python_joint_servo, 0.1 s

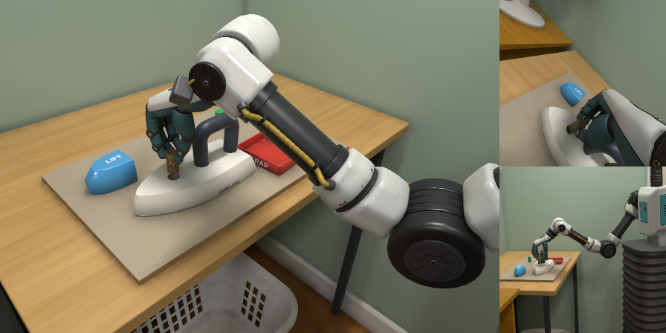R joints 33 3 95 -2 -83 7, 605 -269 100, 9 -1 -100, 99 -15 9, 11, tips 15 33 123, 20 60 126, 4 59 126, -12 53 122, -28 55 109. Torso joints 315. Base. Camera 313 171 431, 28 -78 -56, -93 -36 4
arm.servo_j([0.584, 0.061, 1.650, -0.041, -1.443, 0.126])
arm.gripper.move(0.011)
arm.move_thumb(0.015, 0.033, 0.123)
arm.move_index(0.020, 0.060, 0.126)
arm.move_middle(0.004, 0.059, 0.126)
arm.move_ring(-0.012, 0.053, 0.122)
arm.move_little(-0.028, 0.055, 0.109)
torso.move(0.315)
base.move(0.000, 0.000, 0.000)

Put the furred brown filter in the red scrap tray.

arm.servo_j([0.625, 0.063, 1.701, -0.053, -1.547, 0.141])
arm.gripper.move(0.000)
arm.move_thumb(0.018, 0.059, 0.113)
arm.move_index(0.020, 0.044, 0.119)
arm.move_middle(0.004, 0.049, 0.121)
arm.move_little(-0.028, 0.056, 0.109)
